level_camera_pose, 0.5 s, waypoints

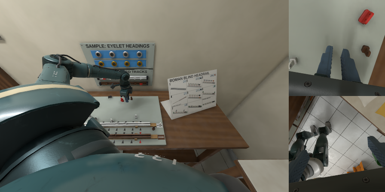R 405 123 -112, 0 100 0, 77 0 -64, 110. L -129 521 520, 0 100 0, 14 0 99, 17. Base. Head 40 43. Camera 614, 0 68 73, 100 0 0
R601531222500600500577500436110 L468630380500600500514500599017 B500500500 E500500

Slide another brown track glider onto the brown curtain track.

L473634398500600500519500598017
